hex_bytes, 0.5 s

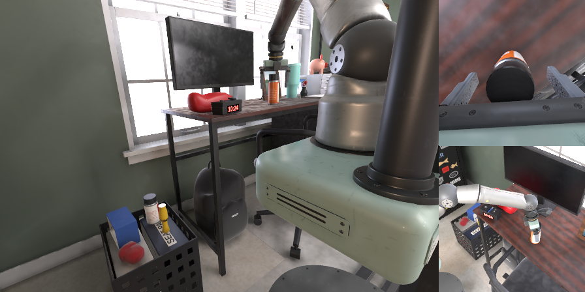R 273 18 1061, 1 98 18, 100 0 -1, 110. Base. Camera 872, -2 29 96, 100 6 0

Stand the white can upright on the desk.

6B678F3B580A8077D1000800800800
